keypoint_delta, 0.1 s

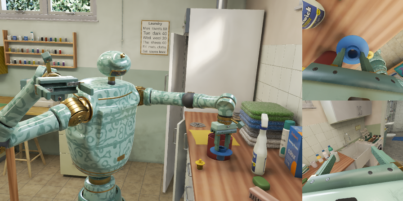R -219 135 672, 64 7 -77, -77 -1 -64, 110. L 343 446 1074, -1 100 0, -93 -1 -37, 44. Base. Camera 558, 1 22 98, 100 -4 0

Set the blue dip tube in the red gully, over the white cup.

R500500500 L500455510506499503495499498 B500500500
